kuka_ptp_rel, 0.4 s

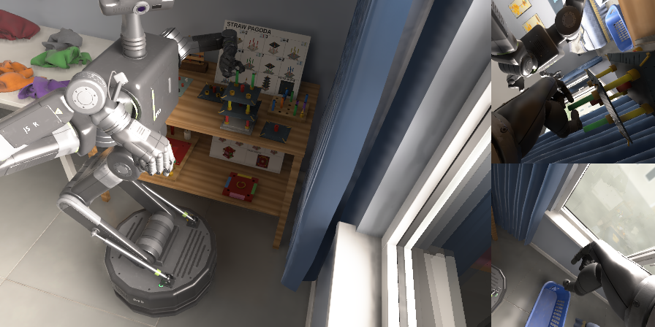R joints 77 119 -23 141 120 -81 30, 207 -336 1161, 1 0 -100, 100 8 1, 23, tips 15 20 125, 15 73 125, 7 44 74, -10 40 66, -22 39 59. L joints 134 136 -121 103 147 -100 -168, 216 419 987, 81 -57 -14, 57 82 -3, 9, tips 18 -29 106, 19 -62 108, 7 -44 65, -10 -43 58, -22 -41 53. Torso joints 281. Base. Camera 500 -852 1757, -12 70 -70, 97 24 8

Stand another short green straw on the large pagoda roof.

L: PTP_REL {A1 -2.32, A2 -1.04, A3 5.92, A4 2.82, A5 2.96, A6 1.38, A7 6.03}
L: GRIP(16.9)
L: SET_index({index_x -1.0, index_y -1.8, index_z 0.1})
L: SET_middle({middle_x 0.0, middle_y -0.2, middle_z 5.5})
L: SET_ring({ring_x 0.1, ring_y 1.1, ring_z 3.6})
L: SET_little({little_x -0.1, little_y 1.6, little_z 4.5})
